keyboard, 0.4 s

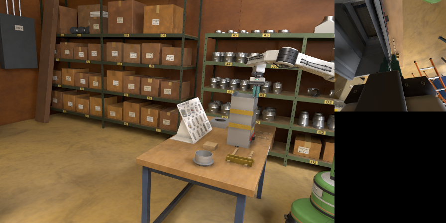R 612 242 1635, -9 96 -26, 89 -4 -46, 11. Base. Camera 604, 1 22 97, 100 -4 0

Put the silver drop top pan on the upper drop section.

> r4 z11
